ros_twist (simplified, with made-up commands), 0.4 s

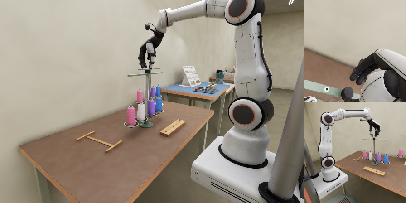R 677 -109 416, 0 -1 -100, 98 -18 0, 46, tips 22 33 176, 34 100 178, 9 100 178, -14 57 93, -30 56 85. Base. Camera -11 640 458, 62 -73 -27, -76 -65 3

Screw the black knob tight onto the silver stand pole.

twist: {linear: {x: -0.001, y: 0.000, z: -0.003}, angular: {x: 0.00, y: 0.01, z: 0.03}}
gripper: {position: 0.046}
thumb: {thumb_x: 0.000, thumb_y: 0.000, thumb_z: 0.000}
index: {index_x: 0.000, index_y: 0.000, index_z: 0.000}
middle: {middle_x: 0.000, middle_y: 0.000, middle_z: 0.000}
ring: {ring_x: 0.000, ring_y: 0.000, ring_z: 0.000}
little: {little_x: 0.000, little_y: 0.000, little_z: 0.000}
cmd_vel: {linear: {x: 0.000, y: 0.000}, angular: {z: 0.000}}
